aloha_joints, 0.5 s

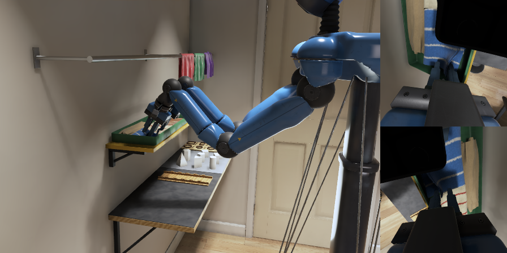R joints -15 44 93 -7 -107 -74, 699 -79 1132, 51 2 -86, 85 -9 51, 20. L joints -17 46 88 -2 -103 -81, 711 32 1131, 50 -12 -86, -85 9 -51, 20. Torso joints 688. Base. Camera 204 1343 1468, 23 -95 -22, -97 -24 2
[-0.292, 0.807, 1.532, -0.028, -1.794, -1.419, 0.22, -0.257, 0.764, 1.629, -0.119, -1.860, -1.289, 0.21, 0.688, 0.000, 0.000, 0.000]

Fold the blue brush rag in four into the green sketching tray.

[-0.308, 0.772, 1.657, -0.057, -1.816, -1.416, 0.25, -0.271, 0.735, 1.743, -0.146, -1.874, -1.309, 0.24, 0.688, 0.000, 0.000, 0.000]
